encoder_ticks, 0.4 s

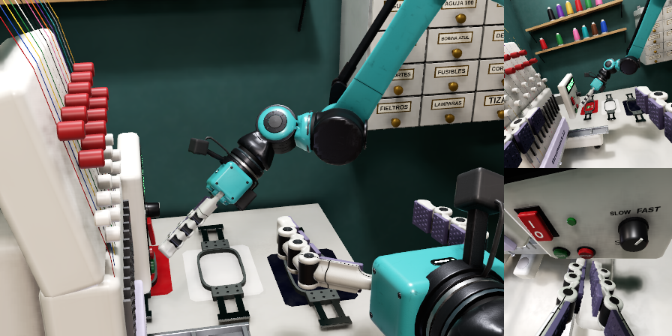R joints 22 59 151 41 54 154, 744 -324 1006, 74 26 -61, 0 -92 -40, 8. L joints 20 43 137 86 103 87, 600 119 1266, 12 -99 -7, -99 -12 -4, 116. Torso joints 321. Camera 773 597 1533, -16 -90 -40, -98 18 -1
2302,2716,3765,2513,2660,3806,8,2274,2542,3602,3025,3218,3033,116,321

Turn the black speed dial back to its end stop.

2394,2724,3710,2669,2780,3796,53,2274,2543,3601,3025,3218,3033,116,321
